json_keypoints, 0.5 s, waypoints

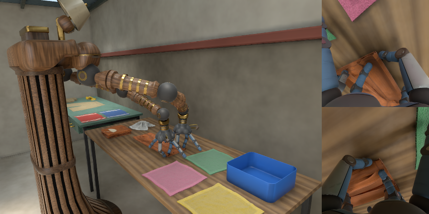R 652 -389 20, -9 -2 -100, -97 -22 10, 32, tips 0 -26 178, 146 0 158, 0 26 179, -144 0 159. L 507 -387 19, 8 2 -100, -97 -22 -8, 33, tips 0 26 178, 145 0 159, 0 -26 179, -146 0 158. Base. Camera -379 -1419 649, 62 75 -22, 77 -64 -4
{"right": {"points": [663.1, -386.7, 139.7, 677.0, -383.7, 17.7, 626.7, -395.1, 22.7], "thumb": [0.0, -25.8, 178.3], "index": [145.7, -0.1, 157.8], "middle": [0.2, 25.7, 178.7], "ring": [-144.1, 0.0, 159.3]}, "left": {"points": [497.4, -388.5, 139.0, 480.9, -392.5, 17.3, 532.4, -380.9, 21.5], "thumb": [0.0, 26.2, 178.0], "index": [144.7, 0.0, 158.8], "middle": [-0.1, -26.4, 178.6], "ring": [-145.5, 0.0, 157.7]}, "base": [0.0, 0.0, 0.000]}

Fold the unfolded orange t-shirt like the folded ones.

{"right": {"points": [662.3, -386.1, 137.5, 656.8, -387.6, 17.2, 637.5, -392.0, 19.8], "thumb": [0.0, -7.0, 168.3], "index": [131.1, -0.1, 169.3], "middle": [0.2, -0.8, 164.6], "ring": [-131.7, 0.0, 169.4]}, "left": {"points": [498.5, -388.1, 135.6, 501.7, -387.6, 15.2, 521.1, -383.2, 17.4], "thumb": [0.0, 7.6, 168.9], "index": [130.2, 0.0, 169.8], "middle": [0.0, 0.1, 164.0], "ring": [-131.1, 0.0, 169.2]}}
